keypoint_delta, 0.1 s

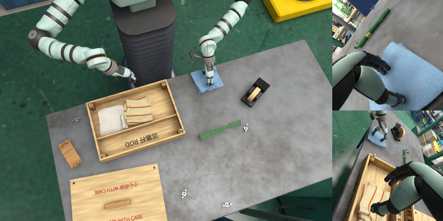R -175 1028 484, -9 100 0, 99 9 -11, 50, tips 13 8 105, 17 71 105, 4 70 105. L 228 1226 581, 1 100 -1, -30 1 95, 55, tips 13 -5 105, 18 -73 105, 3 -73 106. Base. Camera 2091, 1 95 31, 100 -1 0

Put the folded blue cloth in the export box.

R500500500496500501505500500t500499500i500500500m500500500 L499502505500500497497501506t500501500i500500500m500502500 B500500500
